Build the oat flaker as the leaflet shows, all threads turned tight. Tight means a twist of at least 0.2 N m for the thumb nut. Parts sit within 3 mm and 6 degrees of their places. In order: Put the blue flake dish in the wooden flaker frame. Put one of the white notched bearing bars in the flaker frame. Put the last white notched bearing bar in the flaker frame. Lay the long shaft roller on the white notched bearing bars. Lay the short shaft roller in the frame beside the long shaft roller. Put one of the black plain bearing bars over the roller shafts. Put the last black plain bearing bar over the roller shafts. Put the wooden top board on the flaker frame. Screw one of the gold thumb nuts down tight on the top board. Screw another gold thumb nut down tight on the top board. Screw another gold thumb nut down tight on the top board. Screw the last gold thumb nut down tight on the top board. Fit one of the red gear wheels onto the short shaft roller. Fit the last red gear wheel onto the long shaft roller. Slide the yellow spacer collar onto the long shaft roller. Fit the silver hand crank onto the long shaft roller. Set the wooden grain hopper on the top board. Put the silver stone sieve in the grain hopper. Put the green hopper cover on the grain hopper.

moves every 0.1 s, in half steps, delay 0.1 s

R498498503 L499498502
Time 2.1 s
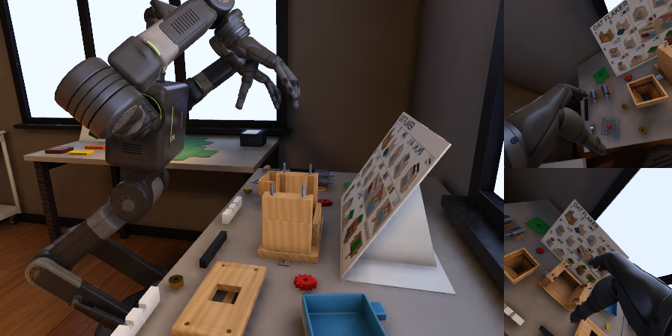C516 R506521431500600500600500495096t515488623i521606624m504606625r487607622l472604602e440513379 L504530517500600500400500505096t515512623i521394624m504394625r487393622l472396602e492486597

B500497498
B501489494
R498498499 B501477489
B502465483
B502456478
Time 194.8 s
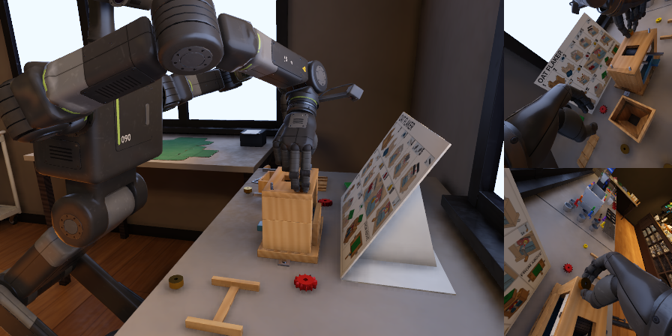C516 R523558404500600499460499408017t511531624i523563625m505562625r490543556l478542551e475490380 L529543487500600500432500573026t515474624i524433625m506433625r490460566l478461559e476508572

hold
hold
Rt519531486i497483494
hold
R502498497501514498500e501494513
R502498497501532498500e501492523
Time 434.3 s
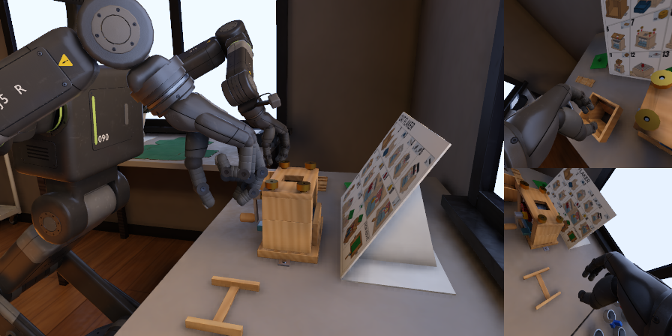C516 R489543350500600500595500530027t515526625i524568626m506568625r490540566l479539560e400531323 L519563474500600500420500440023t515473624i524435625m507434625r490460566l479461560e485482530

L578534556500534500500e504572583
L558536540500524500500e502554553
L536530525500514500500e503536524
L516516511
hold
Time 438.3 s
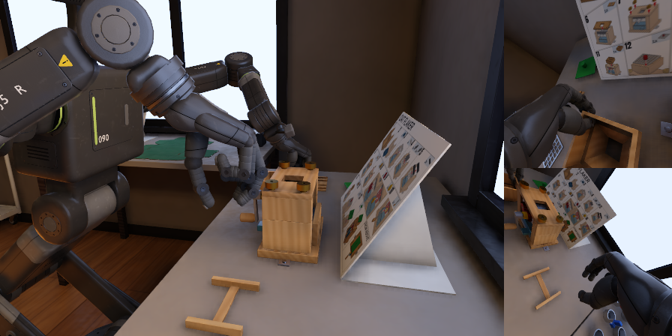C516 R489543350500600500595500530027t515526625i524568626m506568625r490540566l479539560e400531323 L532582483501600500410501457000t515461624i524446625m506445625r490460564l479461558e488502542

L497476501i498509497m500507497r500500497l501500497
L497464501
L499460502i499508497r500500497l500500498
L499466502
Lr500499497l500499498
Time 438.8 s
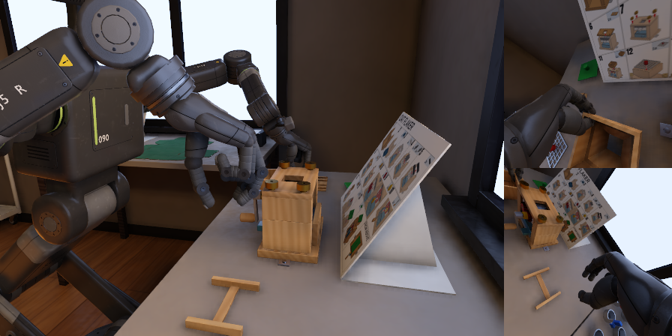C516 R489543350500600500595500530027t515526625i524568626m506568625r490540566l479539560e400531323 L532575483501600500410501457000t515461624i524446625m507446625r490460560l479461554e487499544

hold
hold
L499496502r500499498l500499499
L499494502
L500478500
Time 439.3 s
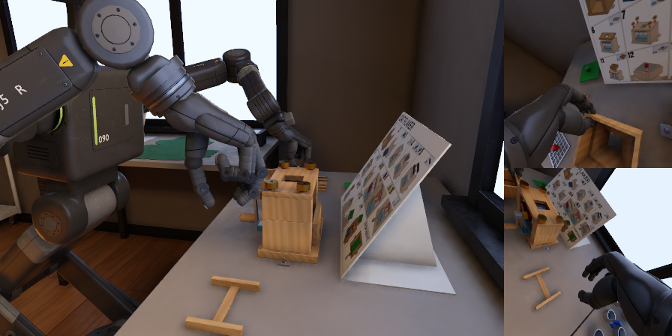C516 R489543350500600500595500530027t515526625i524568626m506568625r490540566l479539560e400531323 L532574483501600500410501457000t515461624i524447625m507446625r490459557l479459552e487499544

L501456498r499499499l500499499
L506422495e488462499
L508398491501498503500e487450491
L512378479501498503500e488444479
L510378471503496502500e491446467
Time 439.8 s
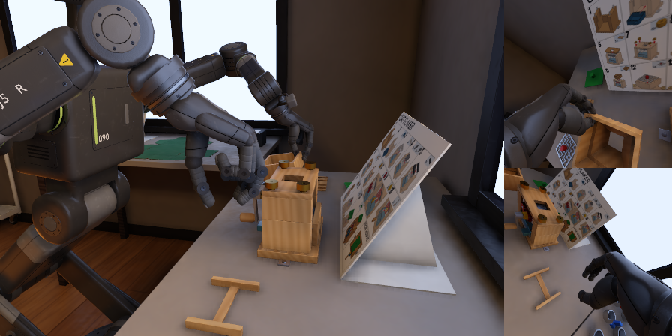C516 R489543350500600500595500530027t515526625i524568626m506568625r490540566l479539560e400531323 L534557482500600500410500456000t515461624i524447625m507446625r490458556l478458551e484489543

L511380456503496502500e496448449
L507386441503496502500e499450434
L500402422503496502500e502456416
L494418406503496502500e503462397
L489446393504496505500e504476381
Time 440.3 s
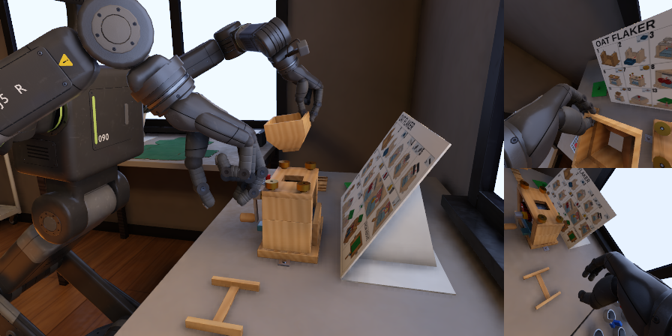C516 R489543350500600500595500530027t515526625i524568626m506568625r490540566l479539560e400531323 L535529466498600503412500453000t515461624i524447625m507446625r490458556l478458551e484477524

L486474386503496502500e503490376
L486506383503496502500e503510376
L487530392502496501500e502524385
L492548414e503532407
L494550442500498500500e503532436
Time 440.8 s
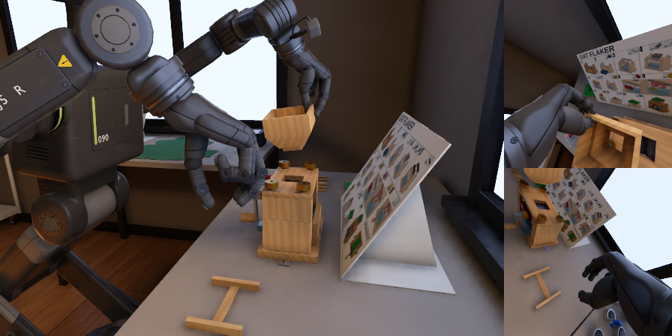C516 R489543350500600500596500530027t515526625i524568626m506568625r490540566l479539560e400531323 L533529437495600507414499450000t515461624i524447625m507446625r490458556l478458551e485479494

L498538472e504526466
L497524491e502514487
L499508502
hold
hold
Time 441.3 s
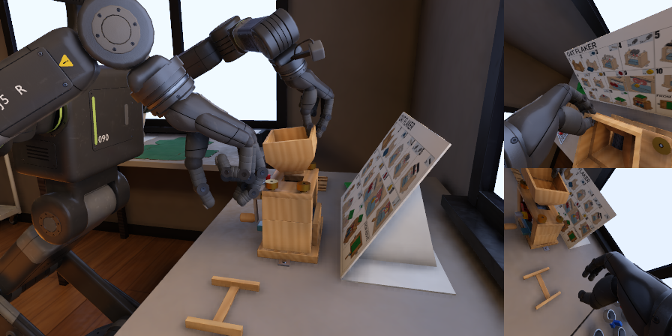C516 R489543350500600500595500530027t515526625i524568626m506568625r490540566l479539560e400531323 L532536431495600507414499449000t515461624i524447625m507446625r490458556l478458551e485482490

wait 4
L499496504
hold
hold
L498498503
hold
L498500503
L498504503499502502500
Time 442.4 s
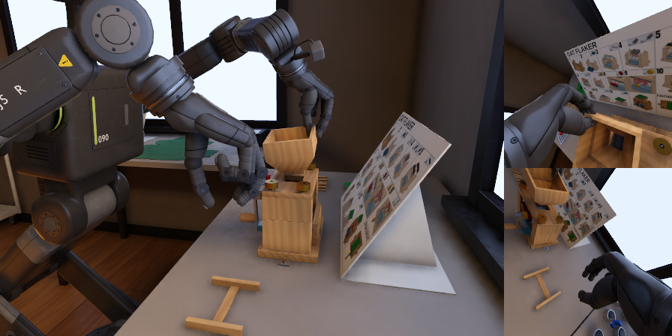C516 R489543350500600500595500530027t515526625i524568626m506568625r490540566l479539560e400531323 L532536431495600507414499449000t515461624i524447625m507446625r490458556l478458551e486483490

L499508502
L501508503499502502500
L499508502
L498508503
L498508503
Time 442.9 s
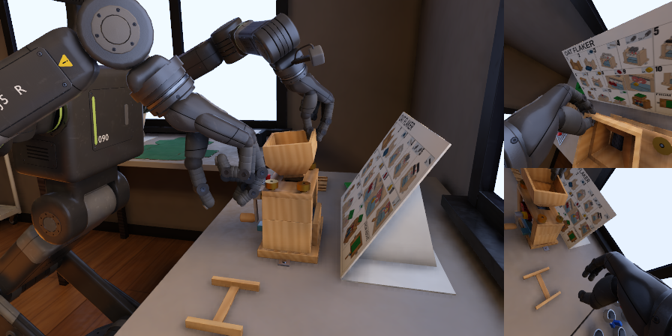C516 R489543350500600500595500530027t515526625i524568626m506568625r490540566l479539560e400531323 L532539431494600506413498450000t515461624i524447625m507446625r490458556l478458551e486484491

L498504503
L494502501
L490500498
L490500498499500502500
L493500500498500503500
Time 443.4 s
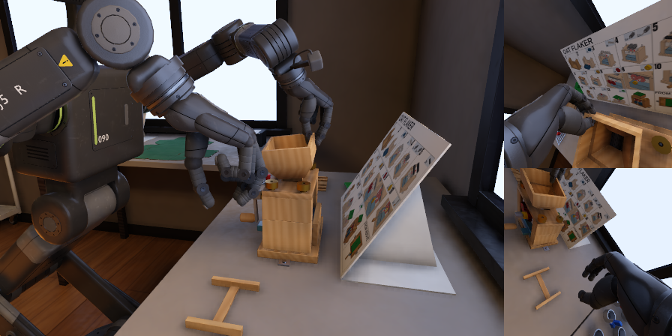C516 R489543350500600500595500530027t515526625i524568626m506568625r490540566l479539560e400531323 L531541430494600506413498450000t515461624i524447625m507446625r490458556l478458551e486484490

L499502504494500508500
L507508507491500513500
L510512510491500516500
L510514510493500514500
L507512507493500510500
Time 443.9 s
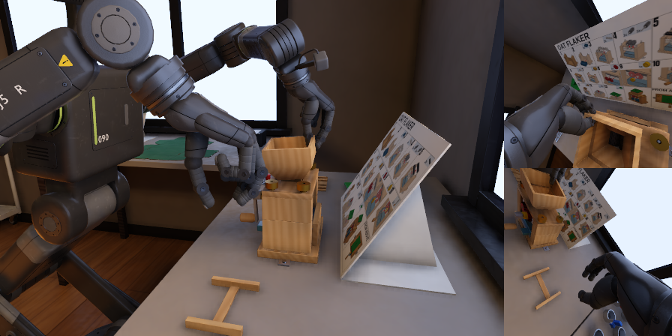C516 R489543350500600500595500530027t515526625i524568626m506568625r490540566l479539560e400531323 L533543431485599501414488450000t515461624i524446625m507445625r490458556l478458551e488487493

L505510506495500507500t501485494i497509496r500499500
L504506505
L504504505498500503500
L501504506
hold
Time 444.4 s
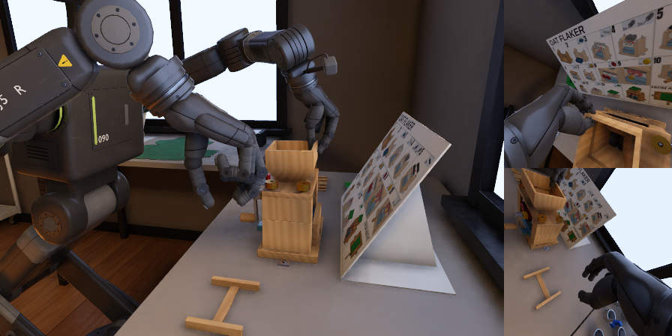C516 R488543350500600500596500530027t515526625i524568626m506568625r490540566l479539560e400531323 L534546432481598498415482451000t515461624i524446625m507446625r490457556l478458551e490490494

hold
hold
Lt500492497i499504498m500503498
Lt499500500i500501500m500501500
Lt500501500i500499500m500499500
Lt500502500i500498500m500498500
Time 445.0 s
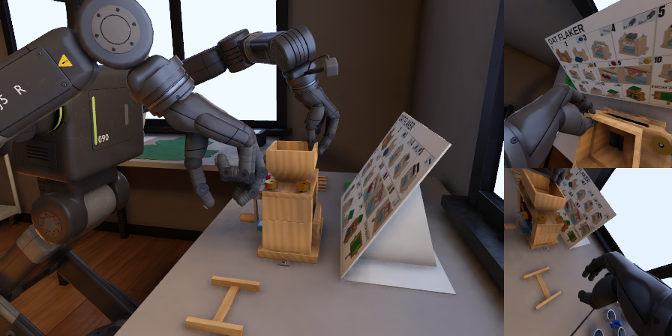C516 R489543350500600500595500530027t515526625i524568626m506568625r490540566l479539560e400531323 L534546432480598498415482451002t515462624i524445625m507445625r490457556l478458551e490490494

Lt500502500i500498500m500497500
Lt500502500i500497500m500497500
Lt500509500i500490500m500490500r500502503l500501503
Lt500512500i500488500m500488500r500503504
Lt500509500r500502506l501502506
hold
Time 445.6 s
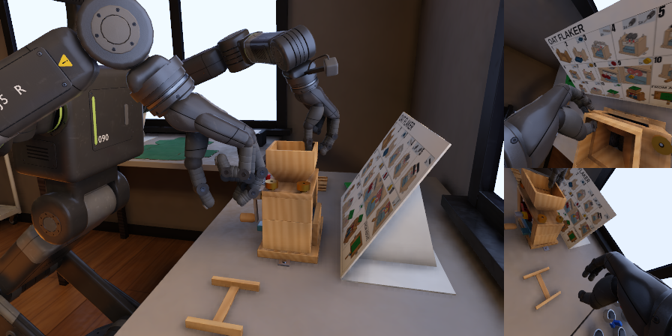C516 R489543350500600500595500530027t515526625i524568626m506568625r490540566l479539560e400531323 L534546432480598498415482451027t515474624i524432625m507432625r490460560l478460554e490490494

Ll500500503
Lt500501500r500500502l500500502
L499492502r500500502l500500502
L499484502r500500502
L497466508r500500502
L496450517500498500500
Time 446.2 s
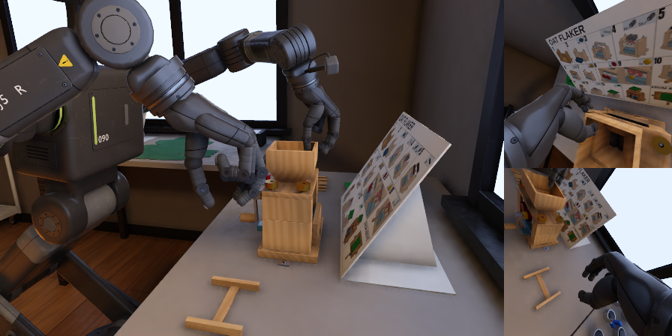C516 R489543350500600500595500530027t515526625i524568626m506568625r490540566l479539560e400531323 L534544432480598498415482451029t515476624i524431625m507431625r490460565l478460559e489489494

L494444537499494497500l501501501e491466528
L489454565501490496500e492462553
L483476591502486494500
L478500609503482492500
L476522615503482492500
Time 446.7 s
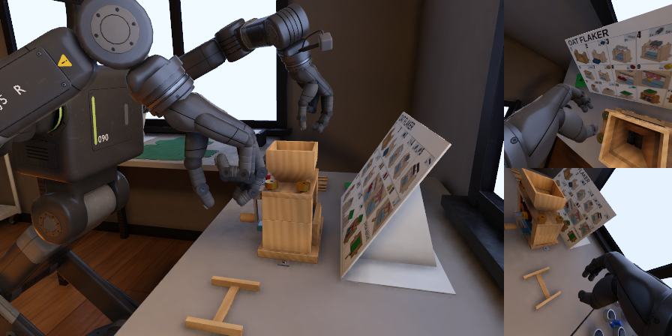C516 R488543350500600500595500530027t515526625i524568626m506568625r490540566l479539560e400531323 L532535447484599497418485444029t515476624i524431625m507431625r490460566l479461560e488481511

L475534614502484494500e492500599
L475540609503486495500
L474544608503486495500
L474548608503486495500
L475548607501488496500
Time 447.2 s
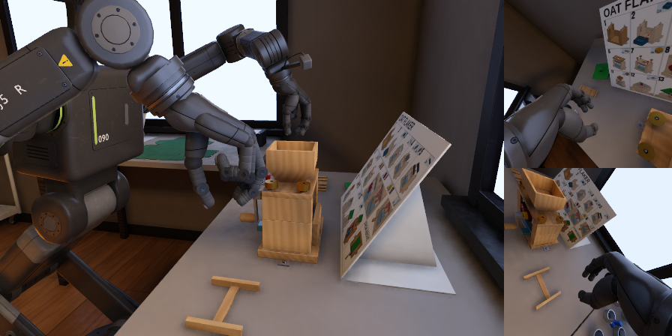C516 R489543350500600500595500530027t515526625i524568626m506568625r490540566l479539560e400531323 L525545475491600498426492433029t515476624i524431625m507431625r490460566l479461560e485484536

L474552608501488496500
L473554606502488494500e469528583
L473556603503488495500
L474558601503486495500
L476562598503486495500
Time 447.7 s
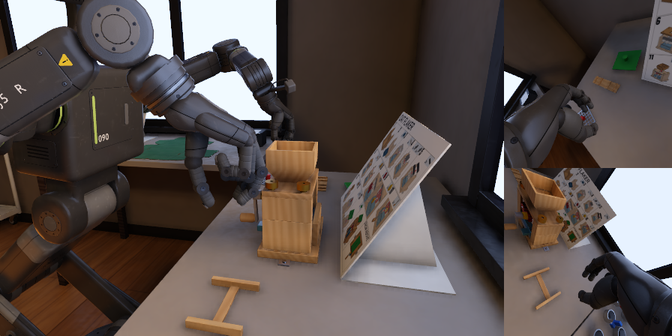C516 R489543350500600500595500530027t515526625i524568626m506568625r490540566l479539560e400531323 L519559502496600498434496425029t515476624i524431625m507431625r490460566l479461560e476493558

L476568595502488494500
L475570592501490496500
L475570585502492497500e452562562
L481560567501496498500e459560549
Re502504501 L487544547e466546535
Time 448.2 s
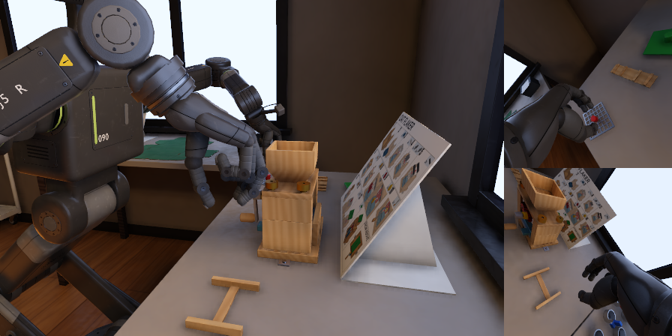C516 R489543350500600500595500530027t515526625i524568626m506568625r490540566l479539560e401532323 L513577526500600500441499419029t515476624i524431625m507431625r490460566l479461560e464508575

L493522527
L496510512
hold
L498498499
L498496499500498500500
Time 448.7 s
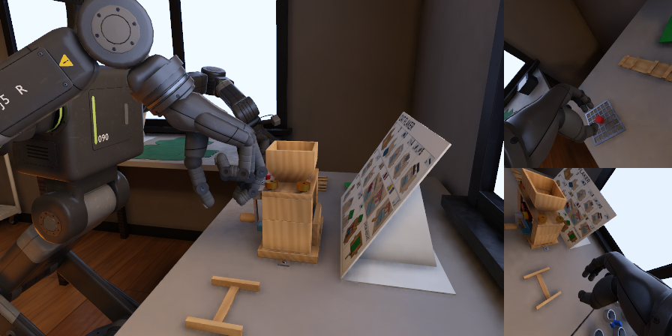C516 R489543350500600500595500530027t515526625i524568626m506568625r490540566l479539560e401532323 L512582531500600499441499419029t515476624i524431625m507431625r490460566l479461560e461511577

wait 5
L498498499
hold
hold
L500500500
hold
L500500500
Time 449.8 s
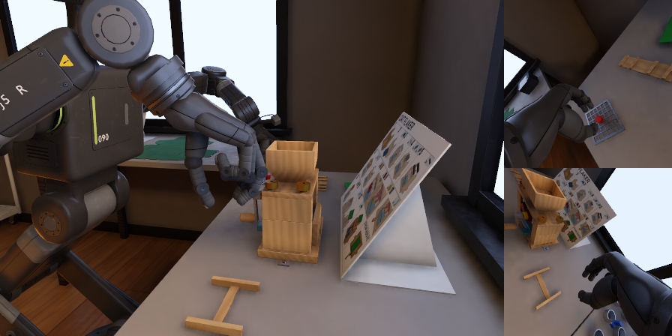C516 R489543350500600500595500530027t515526625i524568626m506568625r490540566l479539560e401532323 L512582530500600499442499419029t515476624i524431625m507431625r490460566l479461560e462511577

L497510501
L499524502501502498500
L499538502
L499544502e508520496
L499538502e507520497
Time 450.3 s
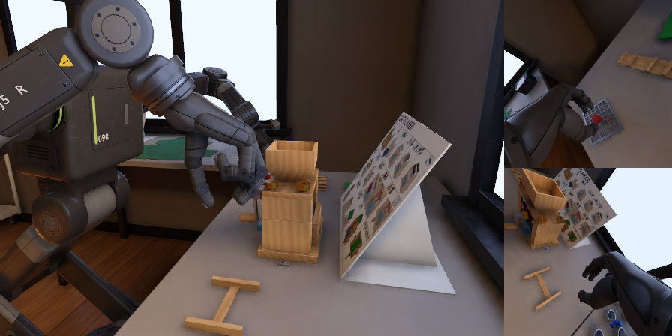C516 R489543350500600500595500530027t515526625i524568626m506568625r490540566l479539560e401532323 L512588530500600500441500419029t515476624i524431625m507431625r490460566l479461560e464514576

Re498494499 L499526502e508514496
Le505506496
L497502501
hold
hold
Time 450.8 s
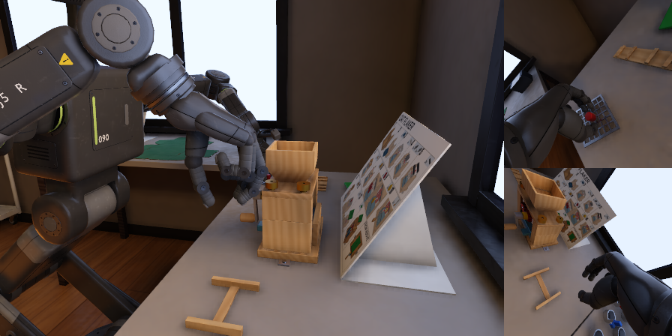C516 R489543351500600500595500530027t515526625i524568626m506568625r490540566l479539560e400531323 L512593531501600500441500419029t515476624i524431625m507431625r490460566l479461560e464515576

hold
Lt500496500i499505500m500505500
hold
Lt500496500i500505500
Lt500496500i500505500m500505500
Lt500496500i500505500m500505500
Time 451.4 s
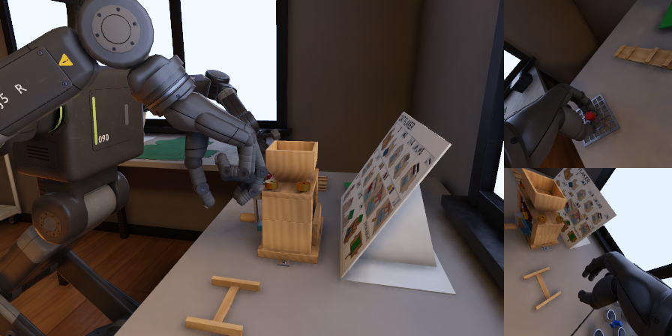C516 R489543350500600500595500530027t515526625i524568626m506568625r490540566l479539560e400531323 L512593531500600500441500419019t515471624i524437626m507436625r490460566l479461560e464515576

Li500505500m500505500
Lt500496500i500506500m500505500
Lt500498500i500506500m500505500
Li500502499m500501499
Lt501490497i499504498m499503498r500500498l500499498
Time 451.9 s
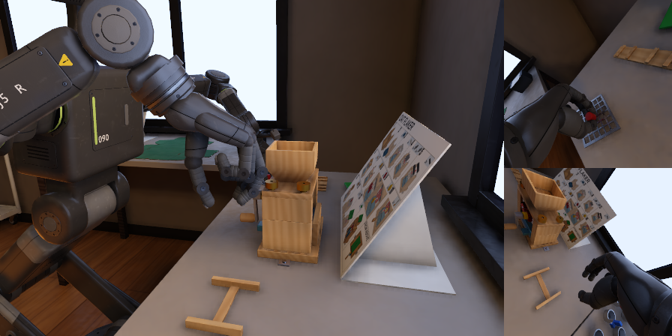C516 R489543350500600500595500530027t515526625i524568626m506568625r490540566l479539560e400531323 L512593531501600500441500419012t515470625i524443626m507442626r490460566l479461560e464515576

Lt502482494i498506497m499506497r500500497l500500497
Lt502481493i498508497m499508496l501500497
L500490500i498509497m500509496r500500497l501500497
L498478499t501483494r500500497
L498470499l500500498
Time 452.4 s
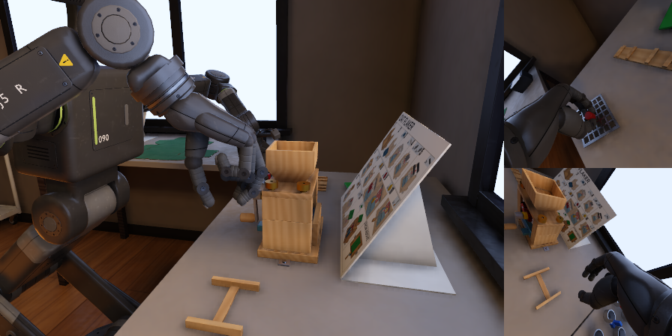C516 R489543350500600500595500530027t515526625i524568626m506568625r490540566l479539560e400531323 L512591530500600500441500419009t516466624i524443625m507442625r490460561l479461556e464515576

L499468502m499509496r500500497l500500498
L499474502
Lr500499497l500499498
L498496499502500501500
hold
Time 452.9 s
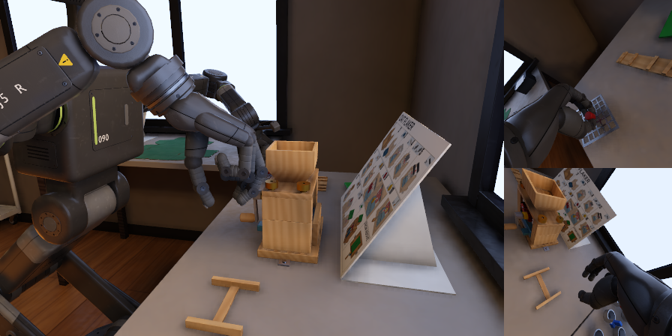C516 R489543350500600500595500530027t515526625i524568626m506568625r490540566l479539560e400531323 L512587530500600500441500419009t515466624i524443625m506442625r490459558l479460553e463514577

Lr500499499l500499499
L498496499
L500484490
L503468475r499499499l500499499
L505446450500506500500
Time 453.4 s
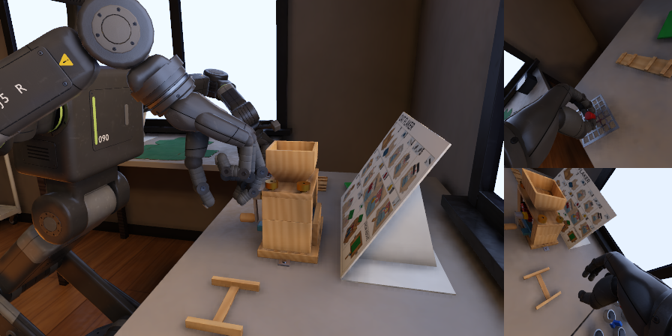C516 R489543351500600500595500530027t515526625i524568626m506568625r490540566l479539560e400531323 L512584528500600500441500419009t515466624i524443625m506442625r490458557l478459552e464513575

L509426431500514500500
L509414416500524500500e540456460
L509412409500530500500e538452456
L510414405500534500500e537450450
L510418405500536500500e535454446
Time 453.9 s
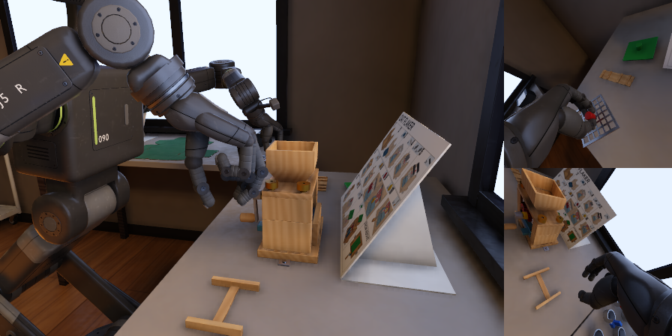C516 R489543350500600500595500530027t515526625i524568626m506568625r490540566l479539560e400531323 L515563507500600501425501433009t515466624i524443625m506442625r489458556l478458551e474503565

L509420402500536500500e533454442
L508422401500536500500e529454440
L507422398498538499500e525456439
L507426398498538499500e522458437
L507428395500538500500e521458432
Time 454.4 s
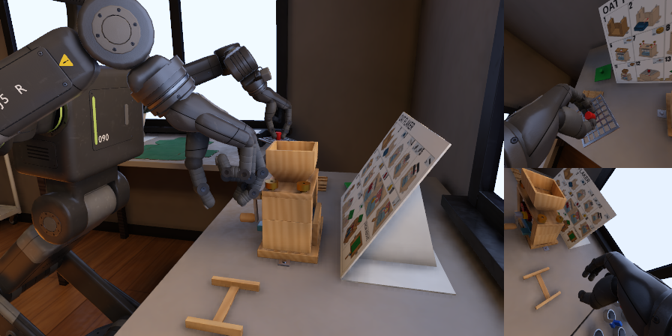C516 R489543350500600500595500530027t515526625i524568626m506568625r490540566l479539560e400531323 L518544480500600501408501462009t515466624i524443625m506442625r489458556l478458551e482491549

L505432394500538500500e518464432
L504436393497540501500e516472431
L503444390497542501500e513476431
L502452387498544499500e512478426
L501468382500544500500e514488420
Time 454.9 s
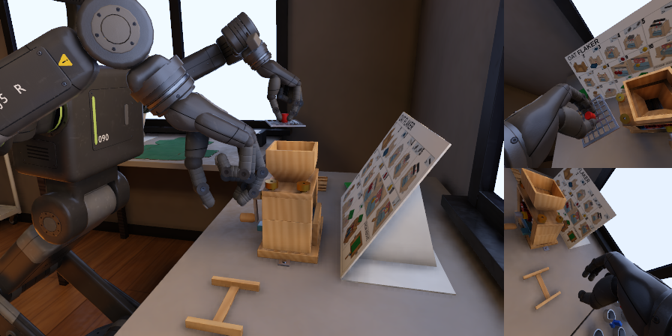C516 R489543350500600500595500530027t515526625i524568626m506568625r490540566l479539560e400531323 L519529451500600501400500497009t515466624i524443625m506442625r489458556l478458551e486483530

L501488382500542500500e517502419
L501510389498538499500e516512421
L501528413498526499500
L500540440498514499500
L500534468
